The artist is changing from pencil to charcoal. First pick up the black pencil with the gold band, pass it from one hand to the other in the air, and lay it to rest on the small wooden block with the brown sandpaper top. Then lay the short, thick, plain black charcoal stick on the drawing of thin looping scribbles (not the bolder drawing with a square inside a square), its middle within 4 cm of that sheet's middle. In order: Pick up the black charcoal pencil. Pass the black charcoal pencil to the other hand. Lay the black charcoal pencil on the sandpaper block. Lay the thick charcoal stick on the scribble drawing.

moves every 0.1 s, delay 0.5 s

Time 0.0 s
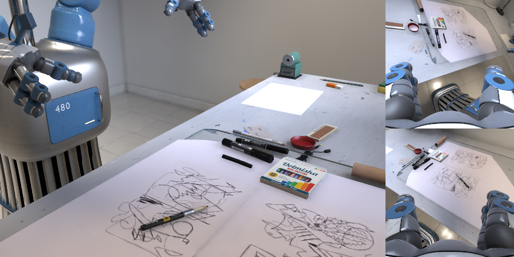C524 R438550402583556493489503401115t500428616i515570617m485570617e363450423 L496533506520564426426460446115t500572616i515429617m485429617e436441567

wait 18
L500500499500501500500i500501500m500501500
R503503498499497501500t500505500i500494500m500494500 L499502494503504498500t500495500i500506500m500506500
R507506495498494503500t500511500i500488500m500488500 L498505488506508496500t500488500i500512500m500512500
R510508492497493504500t500511500i500489500m500489500 L498506484507511494500t500488500i500511500m500511500
R512509490496492504500t500510499i500490499m500490499 L498507483507511494500t500490499i500511499m500511499
R512510490496491504500t500510499i500490499m500490499 L497507483507511494500t500490499i500511499m500511499
R512509490496490504500t500511500i500489500m500489500 L498507483506511493500t500489500i500511500m500511500
R512509490496490504500t500511499i500488498m500488498 L497507483506511493500t500488498i500512497m500512497
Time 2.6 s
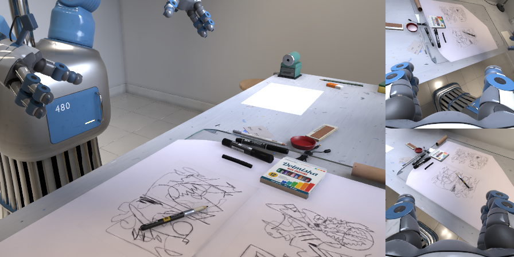C524 R439551401582556495492502400113t500431617i515567618m485567618e363451422 L496533505518566427423463448114t500569616i515433618m485433618e437441566

R513509490495491504500t500512497i500488496m500488496 L497506484506511493500t500488496i500512495m500512495
R513509490495491504500t500512494i500488493m500488493 L498506484505511493500t500488494i500513493m500513493
R513508490495491504500t500513492i500488493m500488493 L498506483505511492500t500487493i500513494m500513494
R514509489495491503500t500511494i500488495m500488495 L497507483505511492500t500488495i500512496m500512496
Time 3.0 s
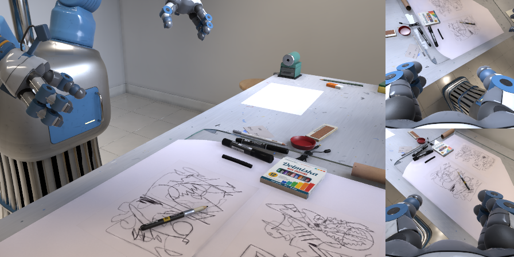C524 R444555397579561502505496400087t500444616i515554617m485554617e368455418 L495536497512572432412476459086t500556616i515447617m485447617e441442564

R514509489495491503500t500511497i500488498m500488498 L497507484505511492500t500489497i500512498m500512498
R513509490495491503500t500511499i500489499m500489499 L498506484504511492500t500492499i500505499m500505499
R513508490494490503500t500509500i500494500m500494500 L497506484503511492500t500496498i500505499m500505499
R513509490494490503500t500505497i500496498m500496498 L497507484503512491500t500498500i500502500m500502500
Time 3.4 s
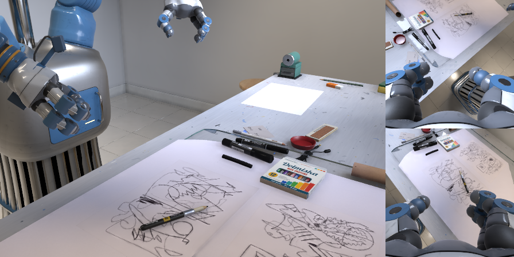C524 R450559392574566509520490403059t500458612i515539613m485539613e374459415 L494540490509576436404489473057t500541612i515462612m485462612e446444560

R514509490494491503500t500502500i500498500m500498500 L497507483503512491500t500497498i500502499m500502499
R514509489494492503500t500503499i500498499m500498499 L497506483503511491500t500491496i500506497m500506497
R514509490494491502500t500508496i500494497m500494497 L498506484502511491500t500499500i500501500m500501500
R513510489494491502500t500503500i500497500m500497500 L498507485502511491500t500496499i500504499m500504499
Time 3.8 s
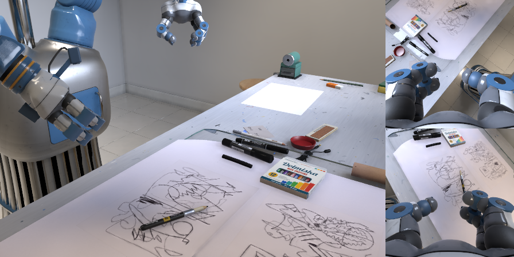C524 R456563388570571514535484408033t500471608i515527610m485527610e381464413 L493542482508580440401502489035t500530608i515472609m485472609e450445555

R514510490494491502500t500504498i500496499m500496499 L497507484501511491500t500502503i500499502m500499502
R514510490494491502500t500498502i500501502m500501502 L497506483501511491500t500498500i500501500m500501500
R513511490494491502500t500502500i500499500m500499500 L498506485501511491500t500502501i500499501m500499501
R513512490494491501500t500505497i500496498m500496498 L497506484500511491500
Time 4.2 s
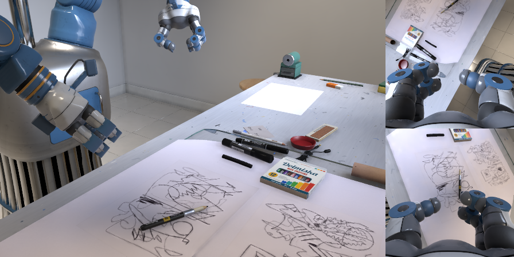C524 R462567383564575517548478415026t500475607i515524609m485524609e389469412 L492546475509581442402516508026t500525606i515476608m485476608e454447551

R513512491493491501500t500498502i500500501m500500501 L497507484499511491500t500502501
R512513491493491501500t500497502 L497507484499512491500
R512513491494491500500 L497506484499512491500
R510515491495493500500 L497506484498511491500
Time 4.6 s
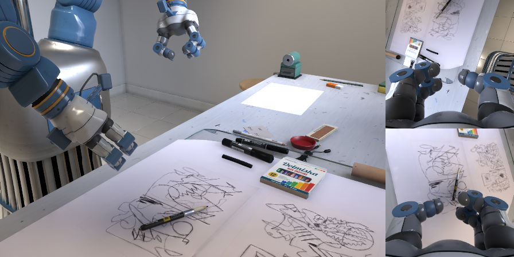C524 R468572378559579518560472425020t500479606i515521608m485521608e397476411 L491549468510581442407529525026t500524607i515476609m485476609e457449546

R508516493496495500500 L498506484498511491500
R505515496 L498507485498511491500
R503513498 L497506486497510492500
R501508499499500500500 L498503491498506495500
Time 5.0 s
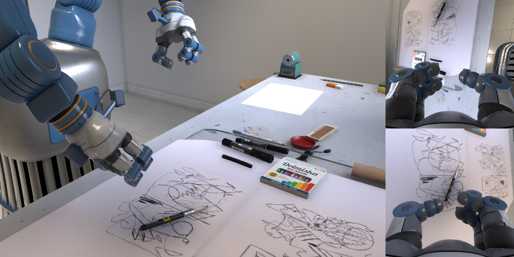C524 R474578374555581519571467438019t500478607i515520609m485520609e403484410 L490552460510579440418541540028t500526608i515476609m485476609e462453543

hold
hold
hold
hold
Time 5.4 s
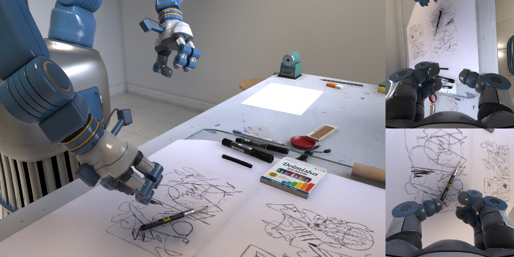C524 R477585371554582519574464444021t500477608i515521609m485521609e407495408 L489555453510575435434554552028t500526608i515476609m485476609e469459541

hold
R504508503500502499500
R508517505500503499500
R510521505500503500500
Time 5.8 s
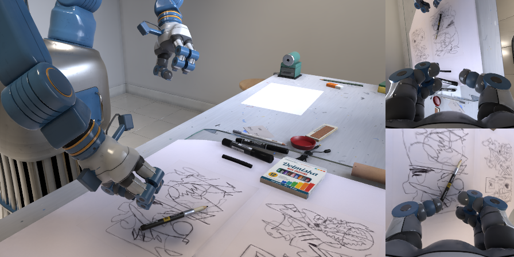C524 R477586371554582518575464444021t500477608i515521609m485521609e407495408 L489555452510575435435555553028t500526608i515476609m485476609e470460541

R509519505500502500500
R507516504
R504513502
R502510501
R501508501
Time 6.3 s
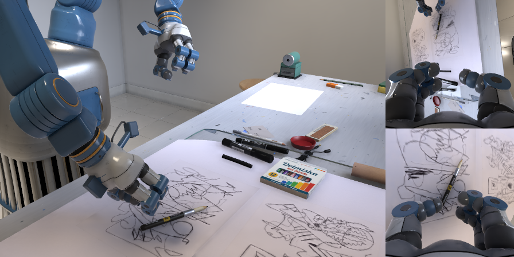C524 R480591373555582517573463442021t500477608i515521609m485521609e408497408 L488555452510575435435555553028t500526608i515476609m485476609e470460541

R501505501
R500504501
hold
hold
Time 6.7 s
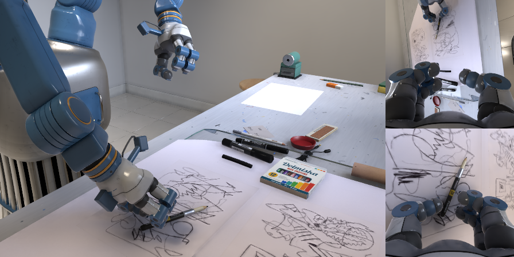C524 R482598374555582516572463441021t500477608i515521609m485521609e410504408 L488555452510575435435555553028t500526608i515476609m485476609e470460541

R500502500t500498501
L500500500
Rt500498502
R500501500
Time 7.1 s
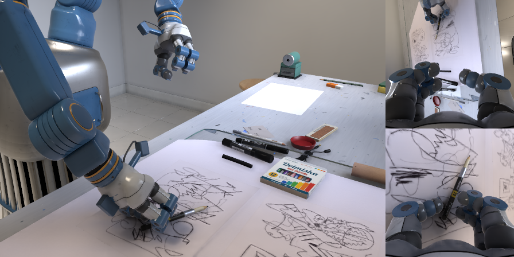C524 R483600374555582516572463441020t500478607i515521609m485521609e411506408 L488555452510575435435555553028t500526608i515476609m485476609e470460541

R500500500t500497502
Rt500497502
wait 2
Rt500504501i500495500m500495500
R499501501t500505500
Rt500505500i500495500m500495500
R500500500t500505500i500495500m500495500
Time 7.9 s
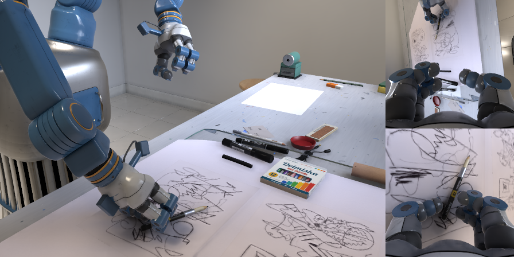C524 R483599374555582516572463441021t500477608i515521609m485521609e411506408 L488555452510575435435555553028t500526608i515476609m485476609e470460541

Rt500505500i500494501m500494501
Rt500505500i500493502m500493502
Rt500505500i500493501m500493501
Rt500505500i500493500m500493500
Rt500505500i500495499
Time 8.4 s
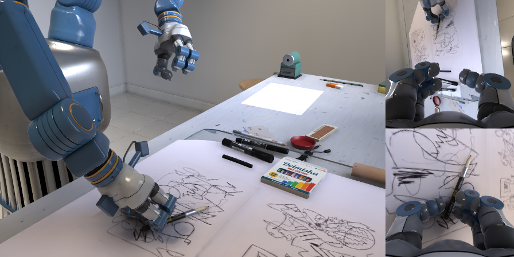C524 R482600374555582516572463441012t500482608i515517610m485517610e411506408 L489555452510575435435555553028t500526608i515476609m485476609e470460541

Rt500501499i500498500m500498500
R500501500t500503497i500498499m500497498
R500502500t500503496m500496497
Rt500504496i500498498
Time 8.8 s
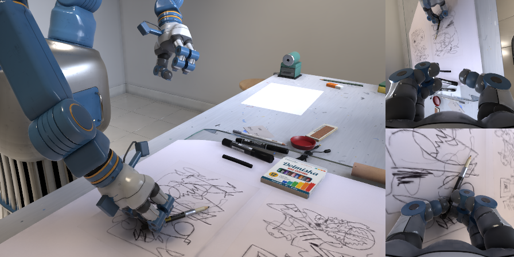C524 R483600374555582516572463441000t500487608i515510612m485510612e411506408 L489555452510575435435555553028t500526608i515476609m485476609e470460541

Rt500506496i500497497m500495496
R500502500i500498498
Rt500505497
hold
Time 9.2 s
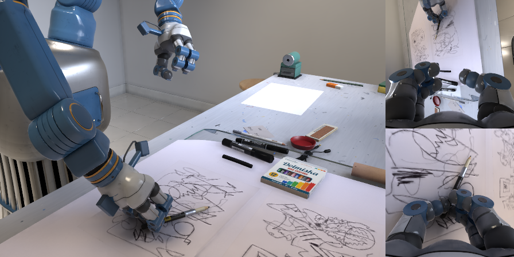C524 R483600374555582516572463441000t500488608i515507611m485509612e411506408 L488555452510575435435555553028t500526608i515476609m485476609e470460541

hold
R500501501
R500498501
R500495500
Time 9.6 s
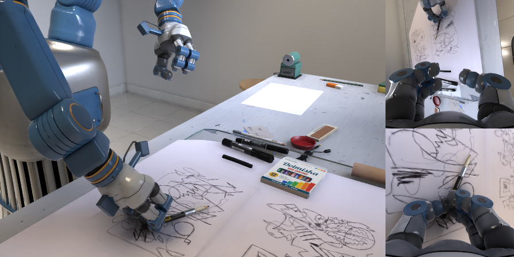C524 R483600374555582516572463441000t500489608i515505609m485510612e411506408 L488555452510575435435555553028t500526608i515476609m485476609e470460541

R500491500
R499488500t500503498i500500501m502494497
R499485500t500501499i500501501m503495497
R500483500e501487504
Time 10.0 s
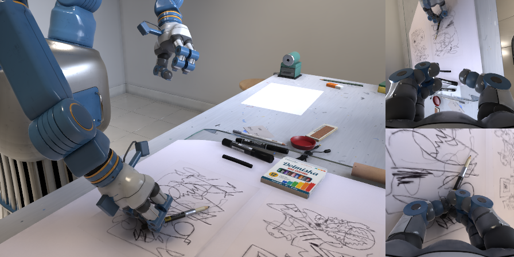C524 R483600374555582516572463441000t500489608i515505609m484510612e411506408 L488555452510575435435555553028t500526608i515476609m485476609e470460541

R500481500e502486505
R499485501
hold
hold
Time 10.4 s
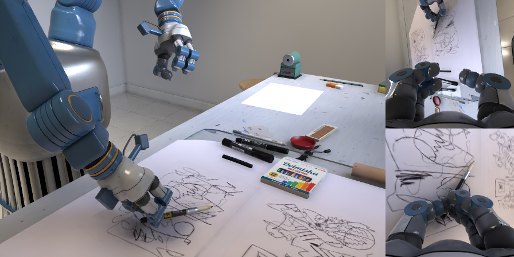C524 R482596374555582516572463441000t500490608i515505610m483510613e410503408 L489555452510575435435555553028t500526608i515476609m485476609e470460541

R500500500
hold
R499493502502499501500 L499501496499504498500
R498482506506496503500 L498504488498509494500
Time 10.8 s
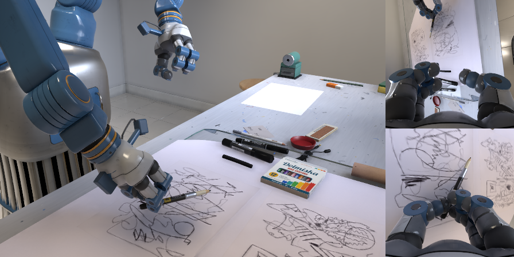C524 R483589374555582516572463441000t500489608i515506610m484509612e410497410 L489555452510575435435555553028t500526608i515476609m485476609e470460541

R497475514510493506500 L497506482496512491500
R494475525512492508500 L496505479495514490500
R491479532512492508500t500503498 L496505479494515490500
R490483536512491508500i500499500m502495497 L496507480494515490500
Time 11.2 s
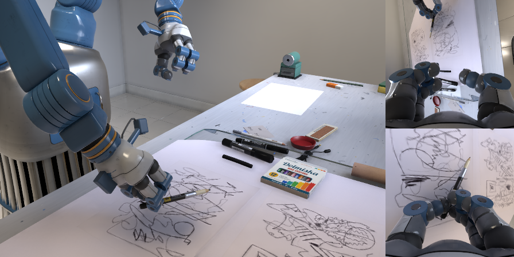C524 R482589374555582517572464441000t500489608i515506610m484509612e410497410 L489555452510575434436555553028t500526608i515476609m485476609e470460541

R489487537513491509500t500504497i500499499m502494496 L497509480493514490500
R490488537512491509500 L498510480492514491500
R491489533510492509500t500505497i500499499 L498511481492515492500
R493489528509493508500m502494495 L498511482492515492500
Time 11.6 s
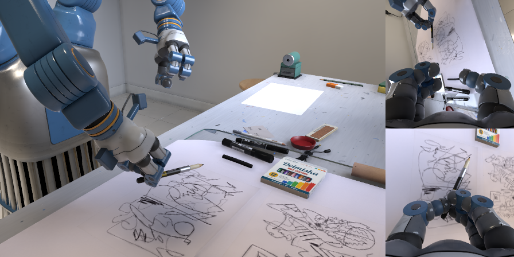C524 R481579382545583533580479444000t500489608i515506610m484509612e411494412 L487558443507570429455566560028t500526608i515476609m485476609e475467539

R495492518506495505500m502493495 L499509487494511494500
R497496508 L499504494497505497500
Rt500504497
Rt500503498i500501501m502495496
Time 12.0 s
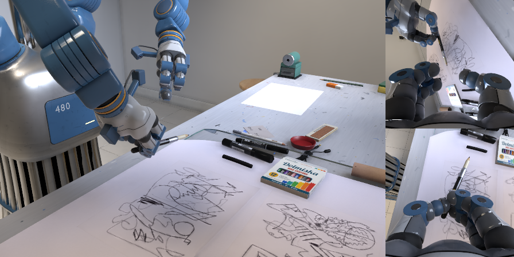C524 R476573397529580552588499453000t500489608i515505609m484509612e413490415 L486562435499561421479577560028t500526608i515476609m485476609e484480539

Rt500502499
L500502497
Rt500502498m502495497 L500506491
L499510486
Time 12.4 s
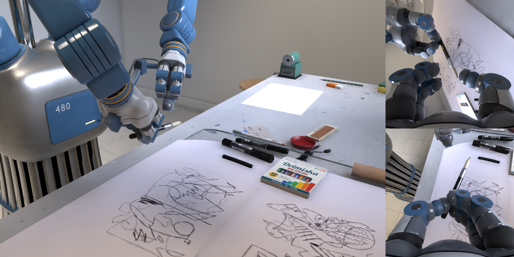C524 R474571404521578559591507458000t500489609i515505609m484509613e414489417 L486565430493556417493582556028t500526608i515476609m485476609e489492539

L499511483
L499510484
L499507487
L500506490
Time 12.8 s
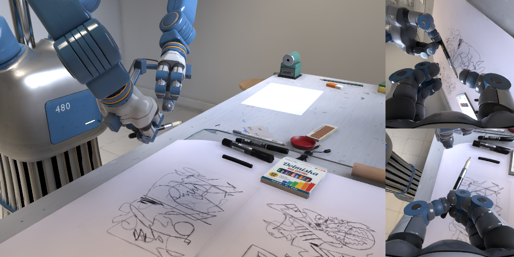C524 R474570404521578559591507459000t500489609i515505610m485509612e414489417 L486566429493556417492582556028t500526608i515476609m485476609e489493539

L499505492
L499504495
hold
hold
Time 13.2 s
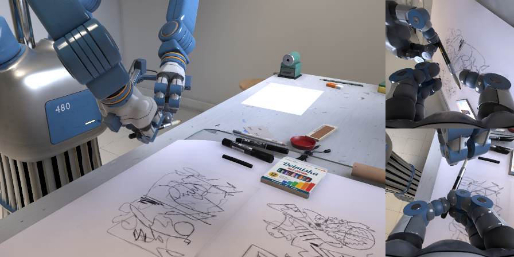C524 R474571404521578559591507458000t500489609i515506610m485509612e414489417 L486571422493556417492582556028t500526608i515476609m485476609e489497532

hold
hold
Lt500497500i500502500m500502500
Lt500495500i500504500m500505500
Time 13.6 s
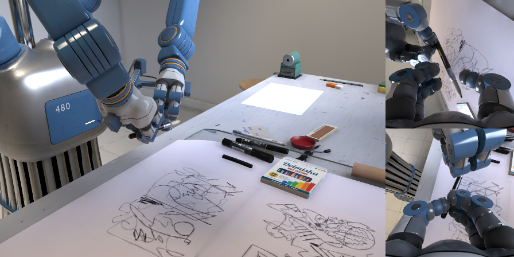C524 R474571404521578559591507458000t500488609i515506610m485509612e414489417 L485573419493556418492582557028t500526608i515476609m485476609e489499528

Li500505500
Lt500495500i500505500m500505500
Lt500495500i500505500m500505500
Lt500495500i500505500m500505500
Lt500495500i500505500m500505500
Lt500495500i500505500m500505500
Lt500495500i500506502m500506502
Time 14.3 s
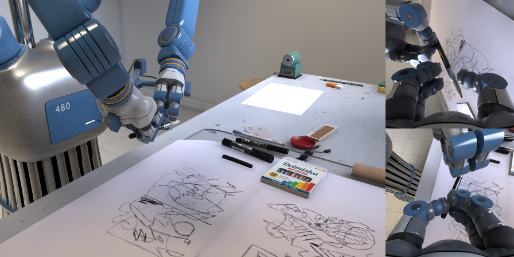C524 R474571404521578559591507459000t500488609i515506610m485509612e414489417 L485573419493556417492582556020t500522608i515479609m485480609e489499528

Lt500495500i500506502m500506502
Lt500495500i500507501m500507501
Lt500495500
Lt500498499i500502499m500502499
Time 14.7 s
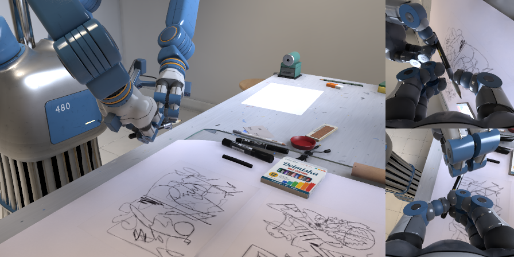C524 R474571404521578559591507458000t500488609i515506610m485509612e414489417 L485573419493556417492582556010t500517608i515484609m485485609e489499528

Lt500497497i500502499m500503498
hold
Lt500496497i500502499m501505497
Li500502499
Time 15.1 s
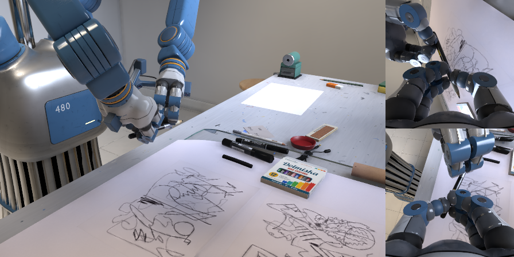C524 R474571404521578559591507458000t500488609i515506610m485509612e414489417 L485573419493556417492582556000t500511608i515490612m485490612e489499528

hold
hold
hold
Li500501499
